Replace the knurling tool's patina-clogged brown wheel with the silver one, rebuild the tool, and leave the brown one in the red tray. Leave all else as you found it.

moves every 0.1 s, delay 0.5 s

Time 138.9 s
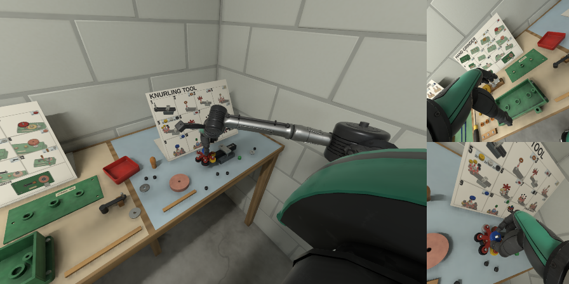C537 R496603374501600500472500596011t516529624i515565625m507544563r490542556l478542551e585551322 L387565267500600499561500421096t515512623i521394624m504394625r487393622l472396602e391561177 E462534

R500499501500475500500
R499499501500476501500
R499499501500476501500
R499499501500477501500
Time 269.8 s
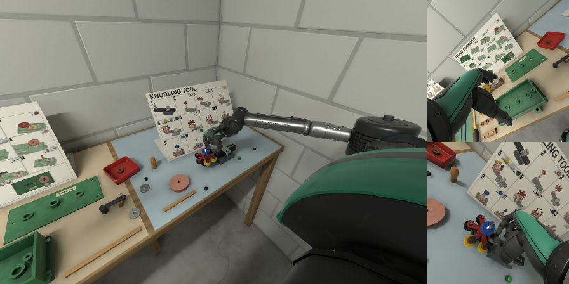C537 R503610381500600500434500575001t518534606i519556608m507544565r490542558l478541552e590546319 L387565267500600499561499421096t515512623i521394624m504394625r487393622l472396602e392561176 E462534

hold
R499502499
R499499499
R499498499
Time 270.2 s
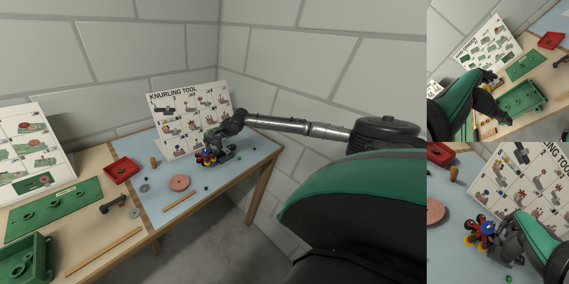C537 R503610382500600501434499575001t518534606i518556608m507544564r490543557l478541552e590546319 L387565267500600499561500421096t515512623i521394624m504394625r487393622l472396602e392561177 E462534

R500498499
R500498500
R500498500
hold
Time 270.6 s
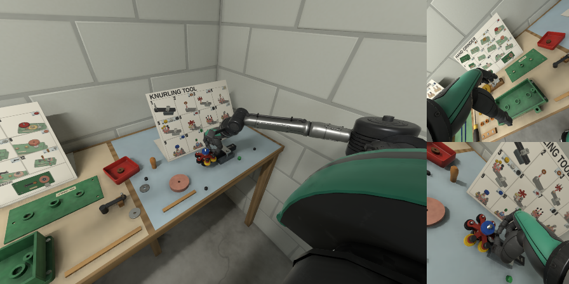C537 R503610381500600500434500575001t518534606i518556608m507545563r490543556l478541551e590546319 L387565267500600499561499421096t515512623i521394624m504394625r487393622l472396602e392561176 E462534

R500498500
hold
hold
Rt501510495i502490494
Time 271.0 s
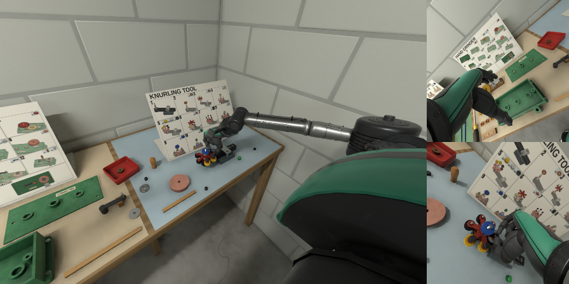C537 R503610381500600500433500575001t518534606i518556609m507545563r490543556l478541551e590546319 L387565267500600499561499421096t515512623i521394624m504394625r487393622l472396602e392561176 E462534

Rt500500499i500499500
Rt500499500i500501500
Rt500498500i500502500
Rt500497500i500503500
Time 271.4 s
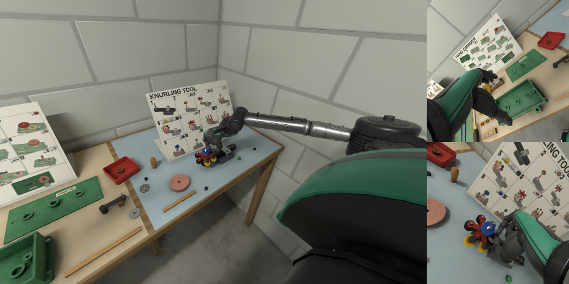C537 R503610381500600500433500575001t518534606i518556609m507545563r490543556l478541551e590546319 L387565267500600499561499421096t515512623i521394624m504394625r487393622l472396602e392561176 E462534

Rt500497500i500503500
Rt500492499i499509499m500499504r500499502l500500502
Rt499493499m500498507r500498506l501497503
Rt499498500m500498507r500499505l501498505
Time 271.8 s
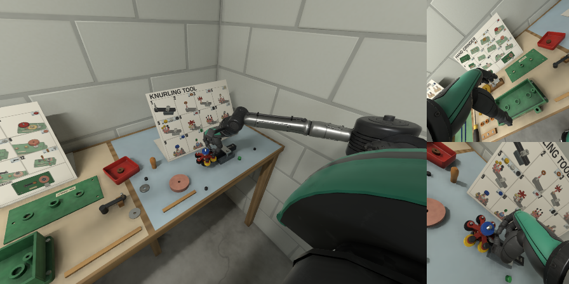C537 R503610381500600500433500575002t518533607i518557609m507545563r490543556l478541551e590546319 L387565267500600499561499421096t515512623i521394624m504394625r487393622l472396602e392561176 E462534

Rm500500506l500499502
R499493499m500501504r500500502l500500502
R498481499m500501503r500500502l501500502
R491473496500497500500r500500502l501500502
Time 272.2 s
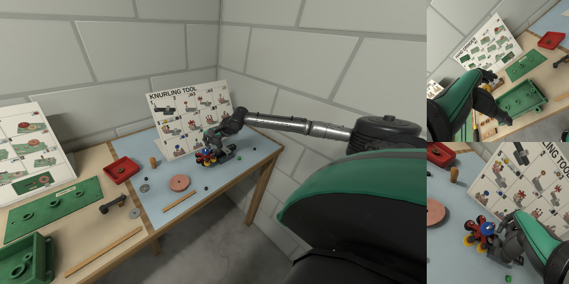C537 R503609381500600500433500575011t518527606i518563608m507544565r490542557l478541552e590546319 L387565267500600499561499421096t515512623i521394624m504394625r487393622l472396602e392561176 E462534

R479474491500492500500r500500502l501500502
R465481486500487500500l500500502e484506511
R456492483499484500500e478510514
R452498482499483500500r500499501
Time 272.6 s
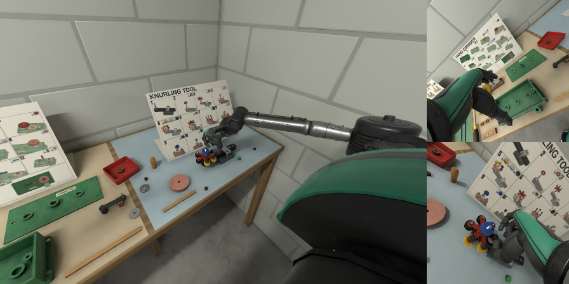C537 R502608381500600500433500575013t517527607i517567608m507543573r490541562l478539556e590545319 L387565267500600499561499421096t515512623i521394624m504394625r487393622l472396602e392561176 E462534

R451500481500483500500
R451499480500483500500r500499501
R452500480500483501500
R452500480500483501500
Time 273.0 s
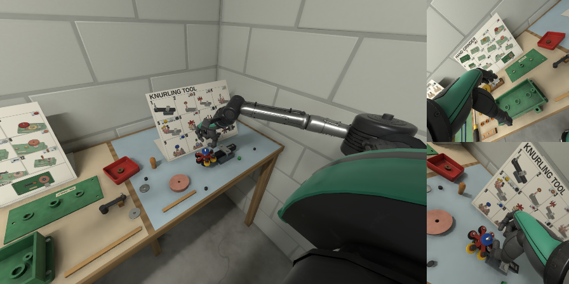C537 R492598377500600500424500565013t517527607i517567608m507544574r490541565l479539559e584547323 L387565267500600499561500421096t515512623i521394624m504394625r488393622l472396602e391561176 E462534

R452500481500483500500
R451500481500483500500
R452501481500483501500
R456507482500484501500e461505503
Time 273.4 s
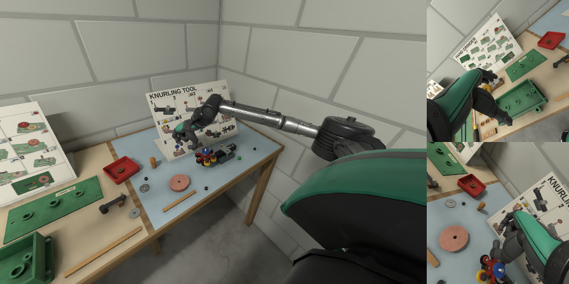C537 R472598369500600500411500545013t517527607i517567608m507544574r490540566l478539559e571553328 L387565267500600499561499421096t515512623i521394624m504394625r487393622l472396602e392561176 E462534

R464518484500487501500
R475530489501491500500
R487543494
R496544499500499501500
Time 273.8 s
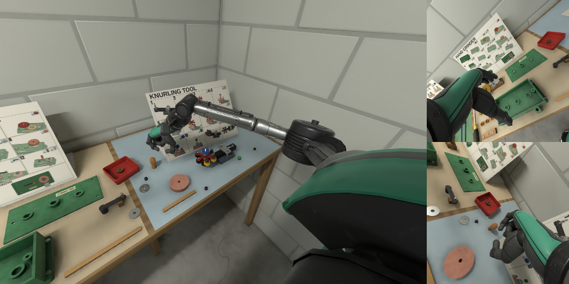C537 R453599361500600500403501522013t517527607i517567608m507544574r490540566l478539559e554558331 L387565267500600499561499421096t515512623i521394624m504394625r487393622l472396602e392561176 E462534

R500537500500500501500
R500523500
R500511500
hold
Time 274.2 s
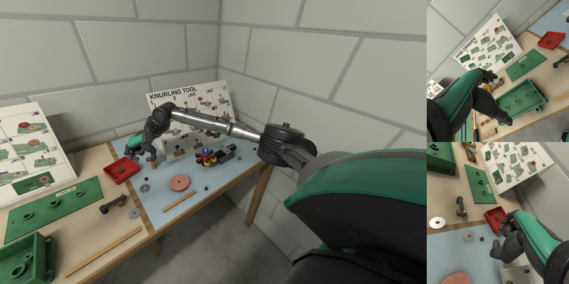C537 R439608355501600500400501506013t517527607i517567608m507544574r490540566l478539559e543562330 L387565267500600499561499421096t515512623i521394624m504394625r487393622l472396602e392561176 E462534

hold
hold
hold
R501507500
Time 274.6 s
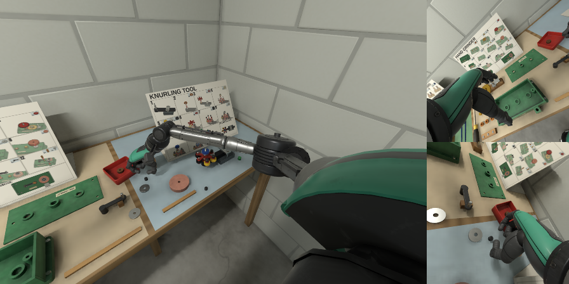C537 R438620355500600500400500505013t517527607i517567608m507544574r490540566l478539559e542566328 L387565267500600499561499421096t515512623i521394624m504394625r487393622l472396602e392561176 E462534

R501514500t501503500i500497500
R501517500t501505500i501495500
R500513500
R500508500i500495500
Ri500495500
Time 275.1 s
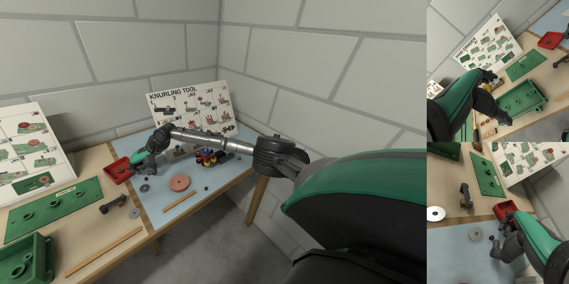C537 R439622355500600500400500505013t517527607i517567608m507544574r490540566l478539559e542567328 L387565267500600499561499421096t515512623i521394624m504394625r487393622l472396602e392561176 E462534

Rt500501500i501495500
Rt500502500i501495500
Rt500503500i501495500
Rt500500499i500499499
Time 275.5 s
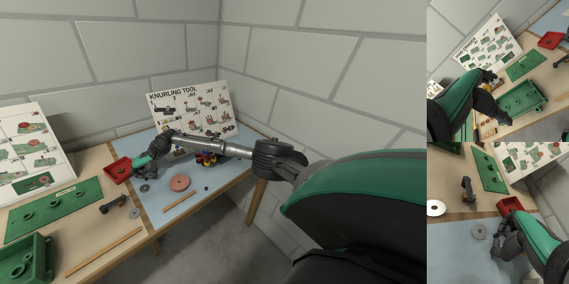C537 R439628355500600500400500505006t518532607i518562608m507544574r490540566l478539559e541569327 L387565267500600499561499421096t515512623i521394624m504394625r487393622l472396602e392561176 E462534

Rt500502498i500498498m500500498r500500498l501500499
Rt500503497i500497497m500500497r500500497l501500497
Rt500504498i500496498m500500497r500500497
Rm500500497r500500497l501500497
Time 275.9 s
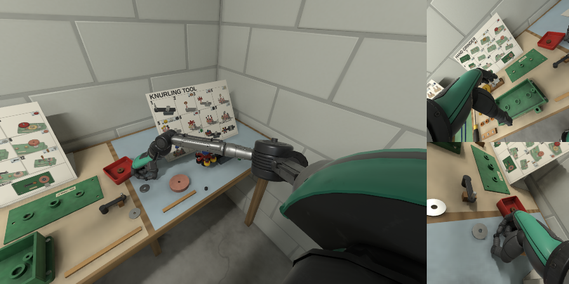C537 R439628355500600500400500505002t518533607i519557609m507544574r490540566l478539559e541569327 L387565267500600499561499421096t515512623i521394624m504394625r487393622l472396602e392561176 E462534

Rm500500497r500500497
Rm500500497r500500497l500500498
Rm500500497r500500497l500501498
hold
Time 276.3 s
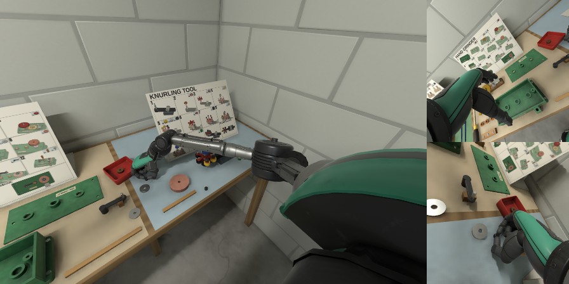C537 R439628355500600500400500505001t518534606i519557607m507544571r490540563l479539557e541569327 L387565267500600499561499421096t515512623i521394624m504394625r487393622l472396602e392561176 E462534

Rm500500497r500501498l500501498
R500497499
R500493499
R500481500m500501499r500502499l500501499
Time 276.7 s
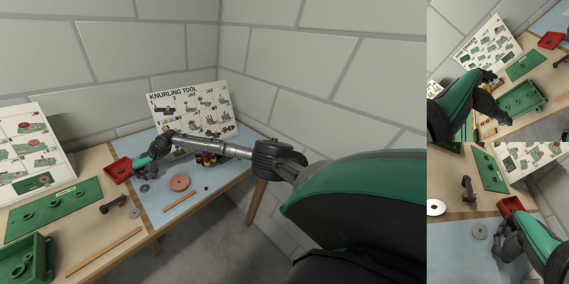C537 R439628355500600500400500505001t518534606i519557608m507544567r490540559l479540554e541569327 L387565267500600499561499421096t515512623i521394624m504394625r487393622l472396602e392561176 E462534

R500469501e504487507
R501456501e506482509
R506450503e508481509
R519456509500497500500e516483506
R534469516499494500500
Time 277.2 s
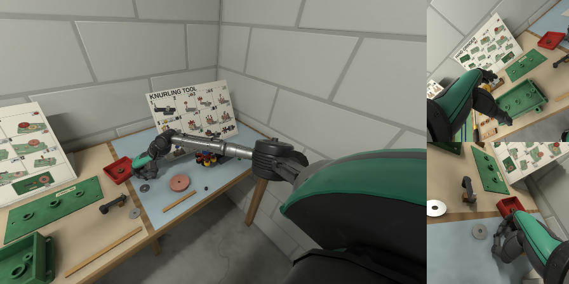C537 R439627355500600500400500505001t518534606i519557608m507544565r490541558l479540552e541569327 L387565267500600499561499421096t515512623i521394624m504394625r487393622l472396602e392561176 E462534

R545484522499492500500
R550495524499491500500
R552500525500491500500
R551500525500491500500
